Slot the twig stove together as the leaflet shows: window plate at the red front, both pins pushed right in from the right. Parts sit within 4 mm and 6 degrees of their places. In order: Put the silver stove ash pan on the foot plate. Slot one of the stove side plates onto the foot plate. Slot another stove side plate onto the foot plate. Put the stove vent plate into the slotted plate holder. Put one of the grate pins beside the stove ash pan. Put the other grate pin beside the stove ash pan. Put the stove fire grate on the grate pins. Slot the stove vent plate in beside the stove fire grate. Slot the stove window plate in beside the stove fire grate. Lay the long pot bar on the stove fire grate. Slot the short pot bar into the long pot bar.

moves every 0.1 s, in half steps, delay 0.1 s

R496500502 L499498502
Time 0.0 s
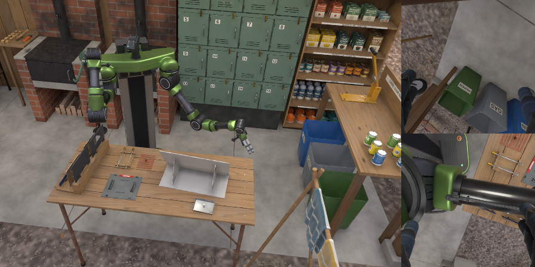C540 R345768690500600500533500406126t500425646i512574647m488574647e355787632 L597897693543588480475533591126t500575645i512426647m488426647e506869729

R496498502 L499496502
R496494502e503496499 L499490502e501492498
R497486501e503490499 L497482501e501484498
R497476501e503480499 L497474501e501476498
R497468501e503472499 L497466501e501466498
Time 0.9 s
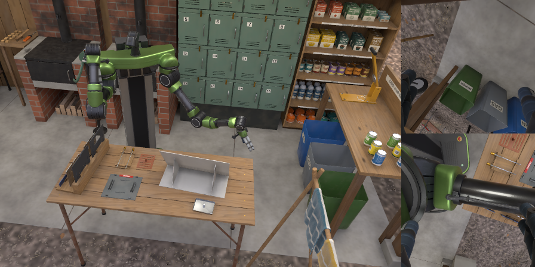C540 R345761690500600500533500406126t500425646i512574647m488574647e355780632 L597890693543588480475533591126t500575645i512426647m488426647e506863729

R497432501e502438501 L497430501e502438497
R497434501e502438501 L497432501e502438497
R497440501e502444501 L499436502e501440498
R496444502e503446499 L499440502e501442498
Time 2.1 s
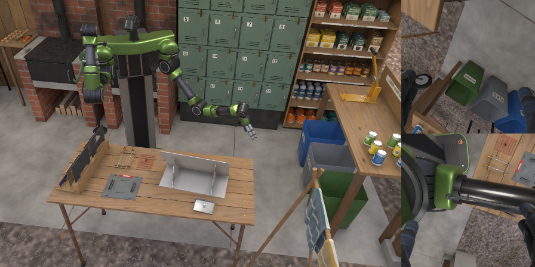C540 R345733690500600500533500406126t500425646i512574647m488574647e355753632 L597862692543588480475533591126t500575645i512426647m488426647e506836729

R498442503e503446499 L498440503e501442498
R498444503e503446499 L496442502e501442498
R496442502e503446499 L497440501e501442498
R496444502e503448499 L497442501e501442498
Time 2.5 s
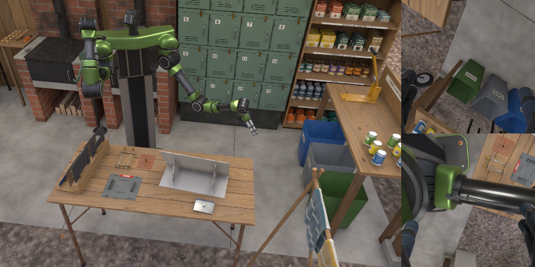C540 R346724690500600500533500406126t500425646i512574647m488574647e355744632 L597853693543588480475533591126t500575645i512426647m488426647e506828729

R496444502e501448498 L499442502e501442498
R496444502e503448499 L499442502e501442498
R496444502e503448499 L499442502e501442498
R496444502e503448499 L497442501e501442498
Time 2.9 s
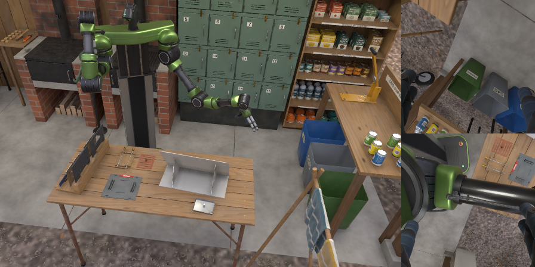C540 R345716690500600500533500406126t500425646i512574647m488574647e355735632 L597845693543588480475533591126t500575645i512426647m488426647e506819729

R496444502e503448499 L497442501e501442498
R496444502e503448499 L497442501e501442498
R496446502e503450499 L497442501e501442498
R497442501e503448499 L497440501e501442498
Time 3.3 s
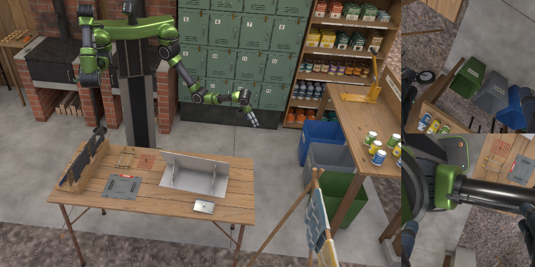C540 R345707690500600500533500406126t500425646i512574647m488574647e355727632 L597836693543588480475533591126t500575645i512426647m488426647e506810729

R497444501e503448499 L498442503e501442498
R496442502e503446499 L498440503e501442498
R496444502e503448499 L498442503e501442498
R496444502e503448499 L497442501e501442498
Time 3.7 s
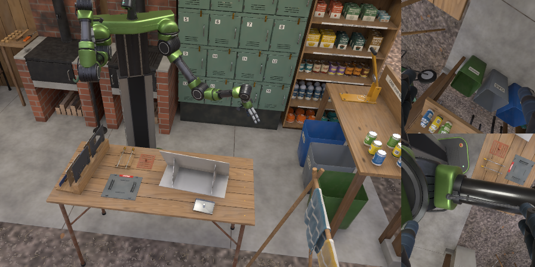C540 R346697690500600500533500406126t500425646i512574647m488574647e355716632 L597826693543588480475533591126t500575645i512426647m488426647e506799729

R496444502e503448499 L497442501e501442498
R496444502e503448499 L497442501e501442498
R496442502e503446499 L497440501e501442498
R496444502e503448499 L497442501e501442498
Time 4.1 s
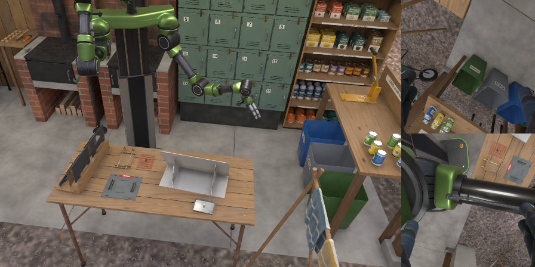C540 R345690690500600500533500406126t500425646i512574647m488574647e355709632 L597819693543588480475533591126t500575645i512426647m488426647e506793729

R496442502e503446499 L496440502e501442498
R496446502e503450499 L498442503e501442498
R496444502e503448499 L498440503e501442498
R496444502e503448499 L499442502e501442498
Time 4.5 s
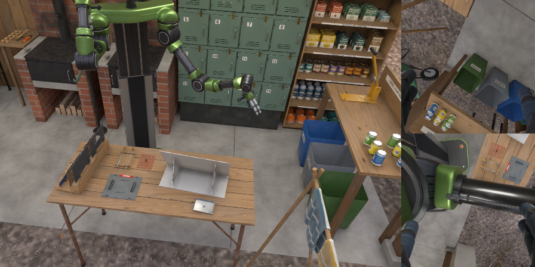C540 R345681690500600500533500406126t500425646i512574647m488574647e355700632 L597810693543588480475533591126t500575645i512426647m488426647e506784729

R496444502e503450499 L497444501e501442498
R496450502e503454499 L497448501e498442499
R496456502e504460498 L497454501e498444499
R496466502e504468498 L496462502e498454499
